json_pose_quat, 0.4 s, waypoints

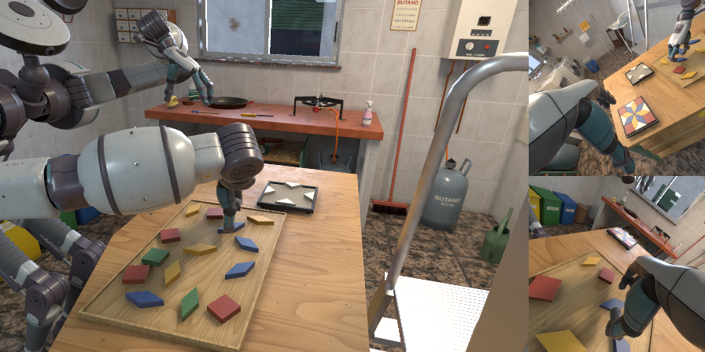R 834 -170 35, -2 5 -100, -25 97 6, 28, tips 24 25 133, 25 91 135, 8 55 93. L 551 220 244, 0 0 -100, -100 0 0, 119, tips 22 14 152, 30 -130 154, 6 -130 154. Camera 1055 -839 445, -19 90 -38, 97 22 4
{"right": {"position": [0.834, -0.170, 0.035], "rotation": [0.006, 0.126, -0.992, -0.027], "gripper": 0.028, "thumb": [0.024, 0.025, 0.133], "index": [0.025, 0.091, 0.135], "middle": [0.008, 0.055, 0.093]}, "left": {"position": [0.551, 0.220, 0.244], "rotation": [0.000, -0.707, 0.707, 0.001], "gripper": 0.119, "thumb": [0.022, 0.014, 0.152], "index": [0.030, -0.130, 0.154], "middle": [0.006, -0.130, 0.154]}}

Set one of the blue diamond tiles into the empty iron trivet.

{"right": {"position": [0.835, -0.171, 0.003], "rotation": [0.004, 0.149, -0.988, -0.026]}, "left": {"position": [0.550, 0.220, 0.244]}}
